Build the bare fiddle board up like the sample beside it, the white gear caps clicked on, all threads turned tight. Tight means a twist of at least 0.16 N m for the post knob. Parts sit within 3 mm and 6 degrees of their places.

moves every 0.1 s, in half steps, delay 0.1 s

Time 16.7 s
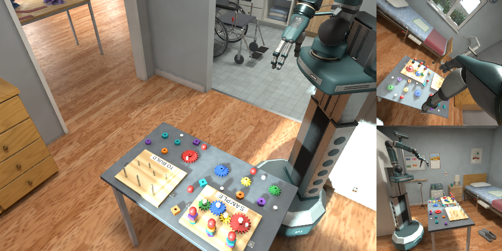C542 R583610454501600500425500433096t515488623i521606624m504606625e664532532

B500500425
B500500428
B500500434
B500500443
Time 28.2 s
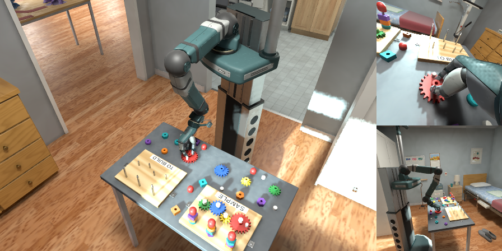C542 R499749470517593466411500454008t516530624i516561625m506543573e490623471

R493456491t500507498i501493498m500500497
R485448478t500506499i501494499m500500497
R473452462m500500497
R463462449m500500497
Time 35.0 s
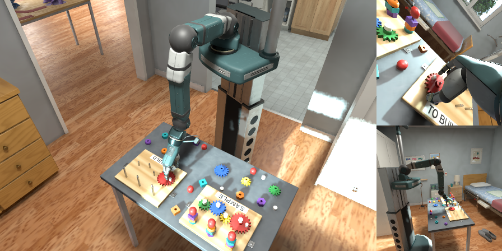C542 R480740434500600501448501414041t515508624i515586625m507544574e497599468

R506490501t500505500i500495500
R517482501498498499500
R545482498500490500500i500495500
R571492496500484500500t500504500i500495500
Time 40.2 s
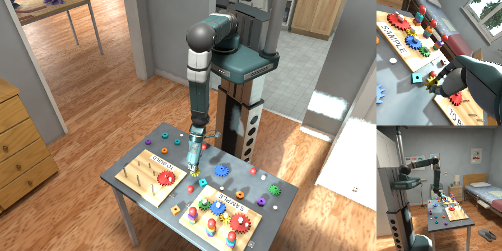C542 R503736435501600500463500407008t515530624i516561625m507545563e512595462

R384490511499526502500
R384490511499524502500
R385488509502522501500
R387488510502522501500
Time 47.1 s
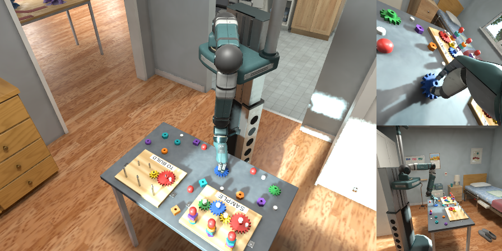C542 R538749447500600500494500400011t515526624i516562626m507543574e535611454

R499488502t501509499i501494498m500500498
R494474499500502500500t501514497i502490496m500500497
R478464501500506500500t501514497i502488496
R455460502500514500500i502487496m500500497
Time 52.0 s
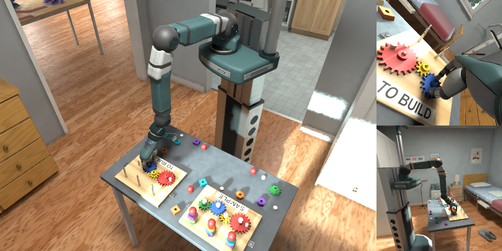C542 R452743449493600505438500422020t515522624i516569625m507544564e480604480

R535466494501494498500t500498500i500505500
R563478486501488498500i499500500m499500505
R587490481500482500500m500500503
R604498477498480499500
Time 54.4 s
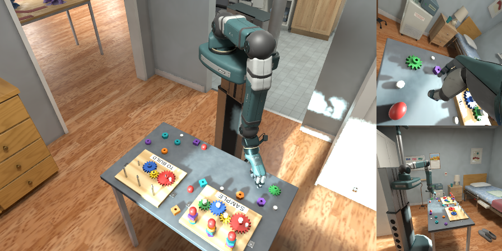C542 R576741423499600500528500404028t515517624i515577625m506543574e561601458

R600502480501482498500
R575500487501488498500
R547500492499492497500
R523500497
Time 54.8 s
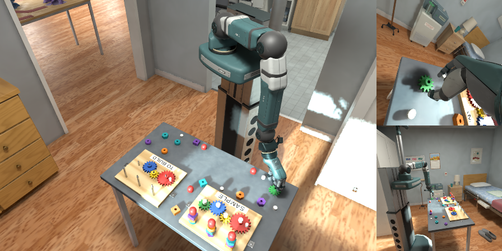C542 R594742420500600500538501408028t515517624i515577625m506543574e572603461

hold
R502500501500500500500
hold
R500502500t500505500i500495500
R500512500
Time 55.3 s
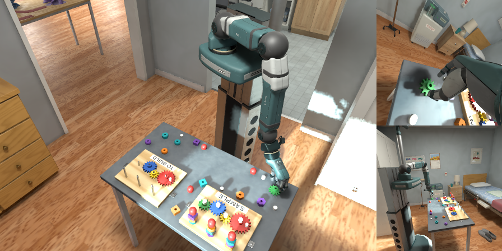C542 R596742420500600500539500408028t515517624i515577625m506543574e573603462

R500522500t500505500i500495500
R499528502t500504500i500495500
R499530502t500504500i500495500
R500522500t500504500i500495500
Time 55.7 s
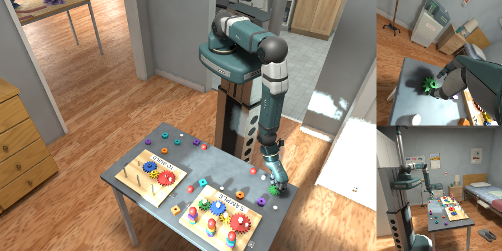C542 R596747420500600500539500408019t515523625i515571626m506543574e574607462

R500514500t500504500i500494500
R500506500t500505500i500494500
Rt499505500i500494500
Rt499505500i500494500
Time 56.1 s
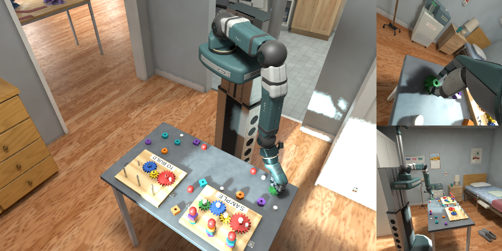C542 R596749419500600500539500408011t516528625i515564626m506543574e574610461

Rt500502500i500499500
Rt501505498i501494498
Rt502510497i502489496m500500497
Rt501514496i502486495
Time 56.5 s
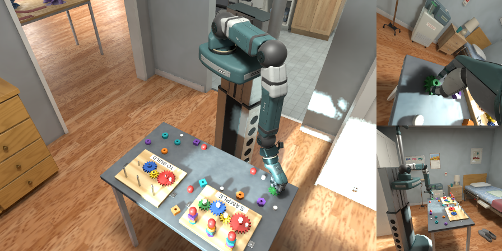C542 R596749420500600500539500408009t515529625i515563626m506543574e574610461

R500498500m500500497
R499486502i502486495m500500497
R495474502t501512497i502488496m500500497
R476470505500504500500t501507498i501492498m500500497
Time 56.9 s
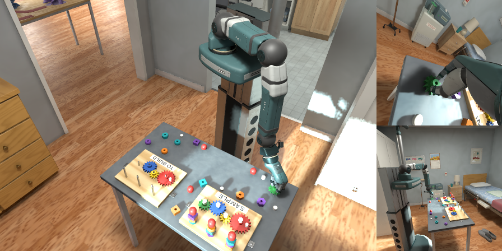C542 R595748420500600500539500408009t515529624i515562626m506544570e574609461

R454472511500510500500t501506498i501493498m500500497
R424480515500516500500m500500497
R401488522500520500500
R389490524500522500500m500501498
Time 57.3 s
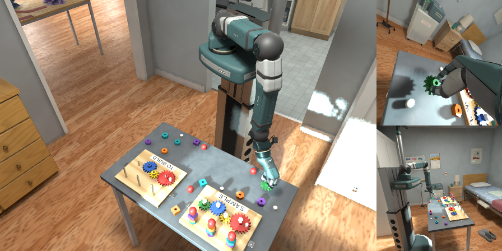C542 R584743422500600500532500405009t515529624i515563626m506544566e569603460

R387492525500524500500t500508499i501492498
R385492524502526501500t501509498i502490497m500501498
R383492523502526501500t501511498i502489497
R382490525500528500500t501512497i502487496
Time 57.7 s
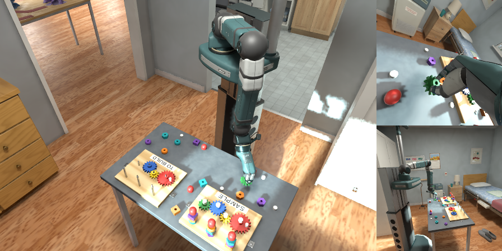C542 R561741427500600500514500401009t515529624i515563626m507545564e555600457

R382492525500528500500t501513497i502486496m500500499
R382492525500530500500i502485495
R384492526499530502500
R382490525499530502500t501513496
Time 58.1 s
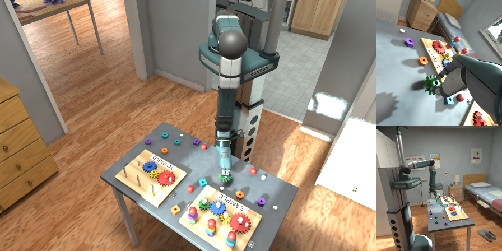C542 R537739432501600500493500400009t515530624i515563626m507545563e537599456

R382490525502530501500
R384492526502530501500
R383492528500530500500
R381492527499530502500
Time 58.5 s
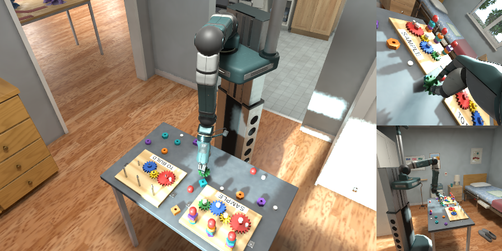C542 R514737437500600500471500404009t515530624i515563626m507545563e519597459

R381490527500530500500
R381490527500530500500
R384492526500528500500
R383492528499528502500
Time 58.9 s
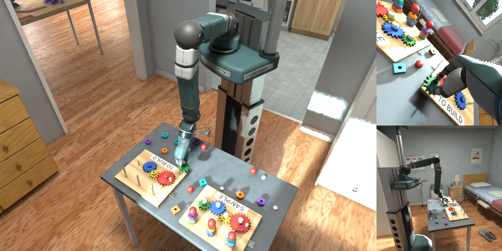C542 R490735442500600500451500413009t515530624i515563626m507545563e502595466

R383490528500526500500
R383490528500526500500
R383490528500524500500
R385490528499524502500
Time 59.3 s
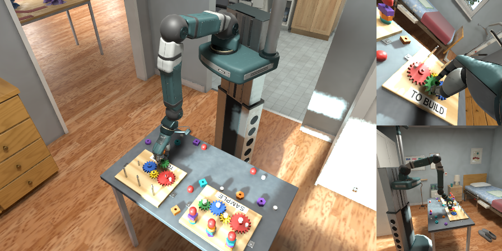C542 R467734447501600500435500424009t515530624i515563626m507545563e488593476

R385492528499522502500
R397496527502518501500
R413502523502514501500
R443510516500510500500
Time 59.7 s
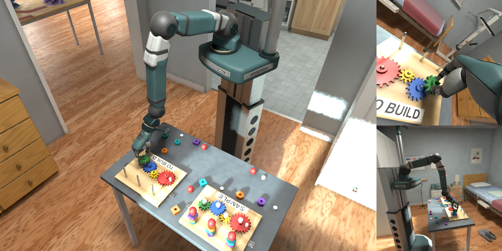C542 R444732451500600500425501434009t515530624i515563626m507545563e479593485

R470518509t501511497i502486496
R488514503499502502500t501507498i502490497
Rt500505499i501492498
R499500502m500500501
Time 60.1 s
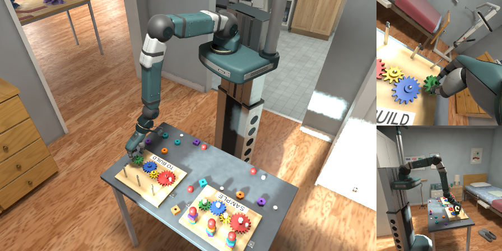C542 R438735453500600500422500437009t515529624i515563626m507545563e475597487

R501500503i501493498
Rt501507499m500500502
hold
R500502500
R499506502
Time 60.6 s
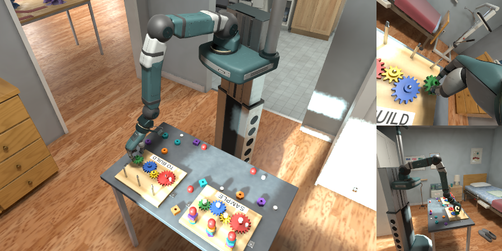C542 R438735453500600500422500437009t516529625i515563626m507545565e475597487

R499512502
R500516500
R498518499
R500520500
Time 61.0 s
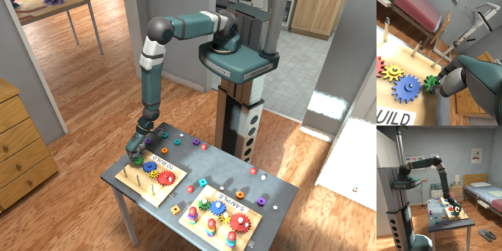C542 R438738453500600500422500437009t516529625i515563626m507545565e475599487

R502518501504496502500
R501510498508486506500
R502506496510478511500
R503502497512476512500
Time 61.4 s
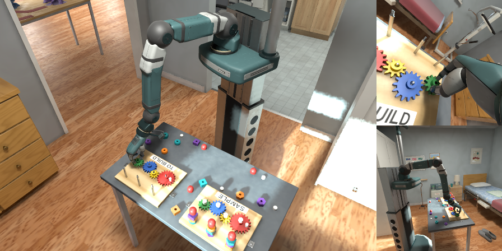C542 R438741453497600504426500432009t516529625i515563626m507545565e475602487

R503504499509480508500
R501510498505490504500
R500516500
R500516500
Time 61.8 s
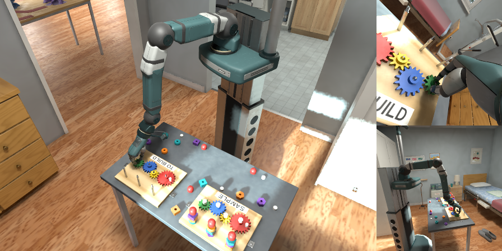C542 R438743453491599508434500425009t516530625i515562626m507545565e475604486

R500512500
hold
hold
hold
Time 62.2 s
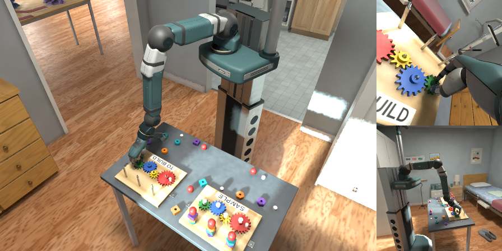C542 R438745453491599508434500425009t516529625i515562626m507545565e475606486

R500502500t500503499i500497499
Rt500501500i500500501
Rt500498500i500502500
R499500502t500496500i500505500
R499488502t500490499i500512499m500500502
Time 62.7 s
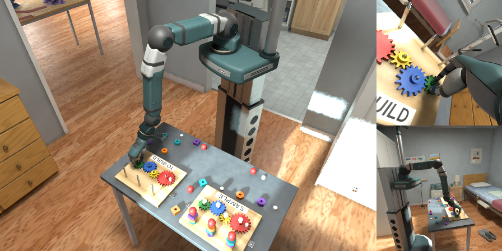C542 R438745453491599508434500425010t516528625i515563626m507545565e475606485

R501472503t500490499i500513499m500501503
R510462511t500493500i500509500m500499506
R523462523500502500500i500503500m500499507
R540474544498504499500m500499505
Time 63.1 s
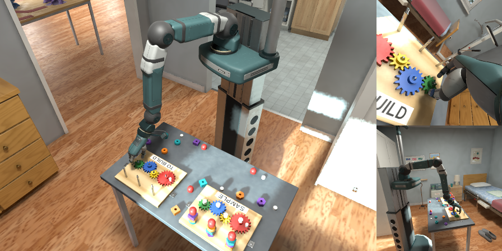C542 R439740454491599508434500425026t516519624i515575625m507545568e475601486

R554488561497508497500t500501500m500500503
R567500573497510497500
R572508579497512497500
R574514580495514496500
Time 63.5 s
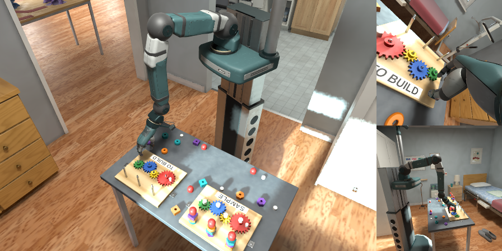C542 R450737465492599507431500428026t516518625i515575625m507544574e475596488

R573514582495514496500
R575514583496516494500
R575514583496516494500
R575514583495518496500
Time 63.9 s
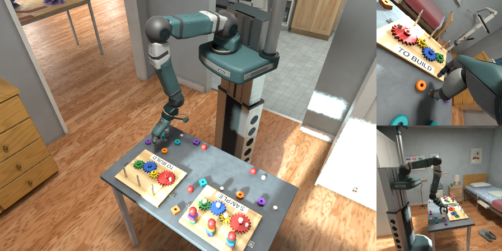C542 R466739482496600504423499436026t516518625i515575625m507544574e472600491

R573514582495518496500
R570514579497518497500
R565512572497516497500
R549508552498512499500
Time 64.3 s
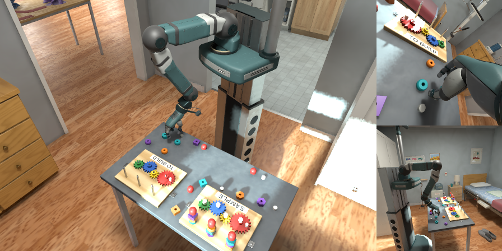C542 R481742499499600501416500446026t516518625i515575625m507544574e467612495

R529506532498508499500
R514504517
hold
R499500502500500500500
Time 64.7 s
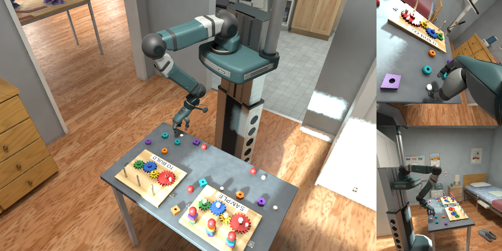C542 R489743507500600500412500452026t516518625i515575625m507544574e465620499

hold
R498502499t500505500i500496500
R498514499
R498528499t500505500i500496500
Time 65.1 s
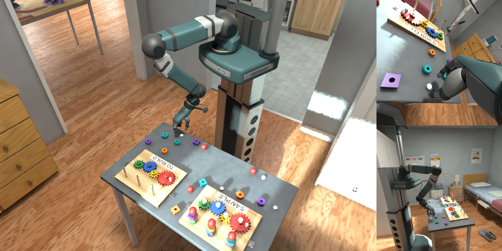C542 R488744507500600500412500452023t516520625i515574625m507544574e465620499

R500536500t500504500i500496500
R500536500t500504500i500496500
R500528500t500504500i500496500
R500516500t500505500i500496500
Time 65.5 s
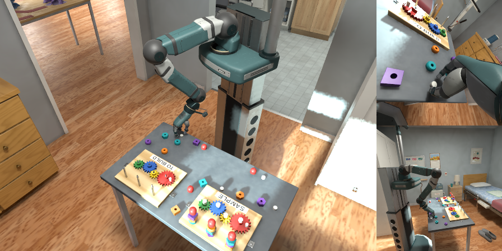C542 R488751507500600500412500452016t516525625i516569625m507544574e466626499

R500508500t499505500i499496500
Rt499505500i499496500
Rt499505500i500495500
Rt500505500i501495500
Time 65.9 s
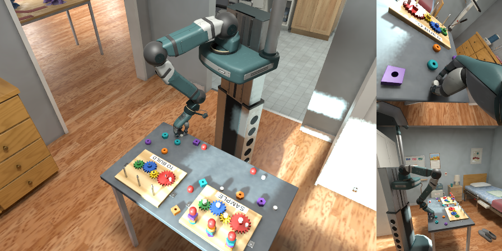C542 R488752507500600500412500452009t515530625i515564625m507544574e466628499

Rt500506499i501495500
Rt500503499i500499500
Rt500506498i500495498
R498498499t501510497i501492497m500500497
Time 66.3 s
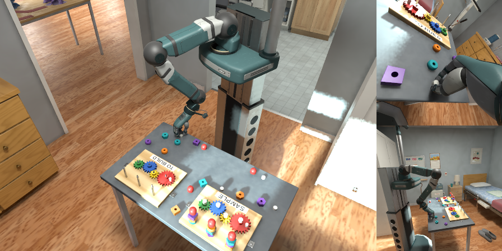C542 R488752507500600500412500452006t515532625i516562626m507544574e466628499

R498488499t501512497i502490497
R500474496500498500500t501511497m500500497
R496464479500492500500m500500497
R491460455500484500500i501490497m500500497
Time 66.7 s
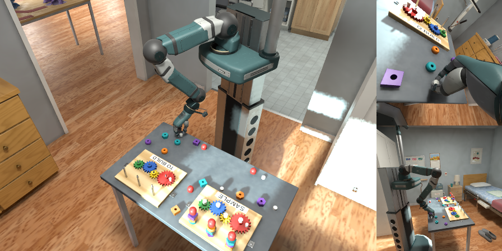C542 R488749506500600500413500451004t515534624i516561625m507544571e466625499

R484466426500476500500m500500497
R479476403500472500500
R476482389500472500500m500500497
R478484386500474500500
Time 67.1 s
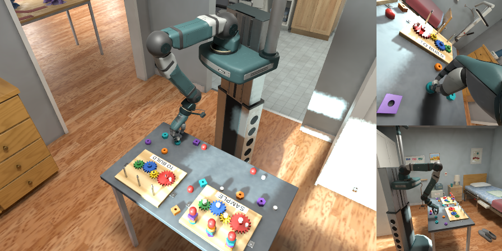C542 R484742490500600500422500437004t515534624i516561625m507544568e472612488

R478484386500478500500
R478484386500480500500m500500497
R478484386500482500500
R478482386500484500500
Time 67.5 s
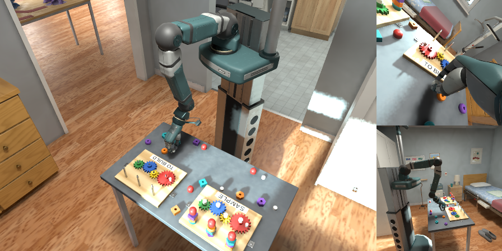C542 R480739466500600500434500425004t515534624i515561625m507544564e483601478

R477484387498486499500
R478484390498488499500
R482490401500490500500
R485496415500492500500
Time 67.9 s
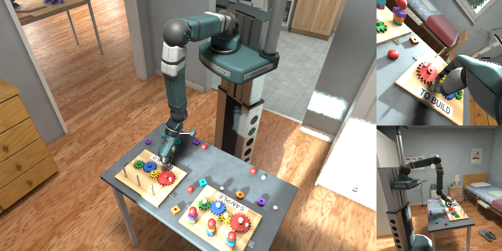C542 R475736443500600500441500419004t515534624i515561625m507544563e491596473

R489508445500494500500
R496516470
R500514489
hold
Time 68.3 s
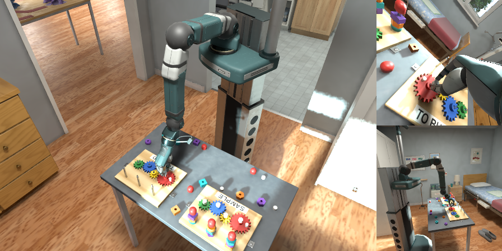C542 R473738433500600501444501417004t515534624i515561625m507544563e494598470

hold
hold
R500502500
R502506501
R502510501
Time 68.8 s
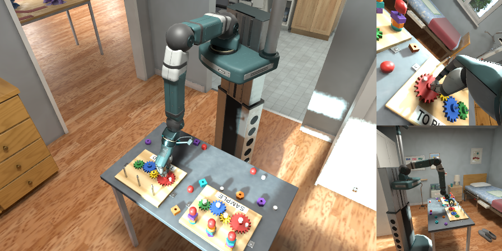C542 R473739432500600500444500417004t515534624i515561625m507544563e494599470

R502510501
R500510500
R500510500
hold
